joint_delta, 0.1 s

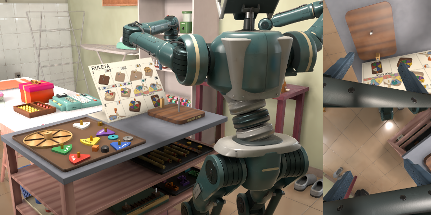R joints -20 128 30 129 122 -72 51, 331 -254 249, 0 0 -100, 0 100 0, 110. L joints 105 29 -93 80 -78 96 -125, 524 140 255, 0 0 -100, -7 100 0, 95. Torso joints 361. Base. Camera -1065 612 530, 93 -25 -28, -26 -97 -1

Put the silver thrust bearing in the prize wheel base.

L489592486627489473658464 B500500500
